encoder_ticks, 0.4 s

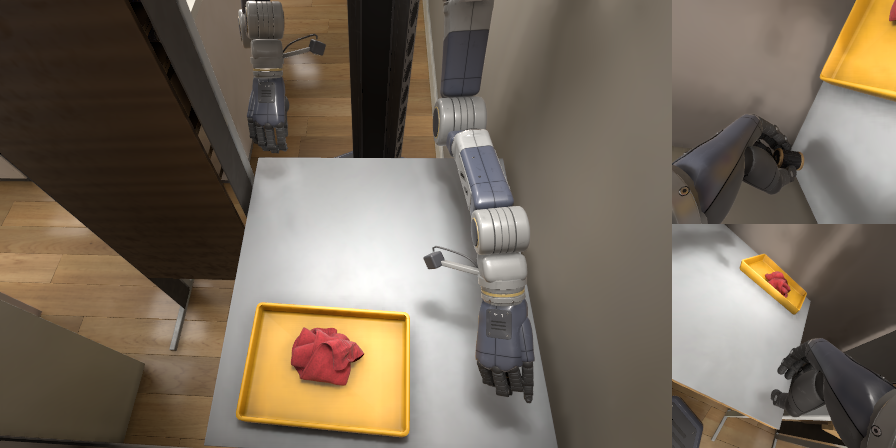R joints -74 -13 40 132 -3 -86 19, 338 -75 116, 0 0 -100, 95 30 0, 24, tips 15 27 124, 21 66 125, 4 66 126, -13 67 121, -28 68 109. L joints 23 38 -1 64 -6 -51 -26, 644 465 97, 12 44 -89, -99 -2 -14, 22, tips 15 -27 124, 22 -64 125, 4 -65 125, -12 -58 121, -28 -87 110. Torso joints 619. Base. Camera 845 306 794, -44 -24 -86, -38 92 -6
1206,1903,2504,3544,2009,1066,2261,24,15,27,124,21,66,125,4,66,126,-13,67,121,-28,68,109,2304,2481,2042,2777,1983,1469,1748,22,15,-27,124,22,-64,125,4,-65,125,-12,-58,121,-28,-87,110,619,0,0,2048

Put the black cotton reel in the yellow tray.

1206,1902,2504,3545,2009,1067,2261,24,15,27,124,21,66,125,4,67,126,-13,67,121,-28,68,109,2177,2504,2017,2739,1853,1451,1934,8,18,-58,112,20,-45,118,5,-55,121,-12,-59,122,-27,-88,110,619,0,0,2048
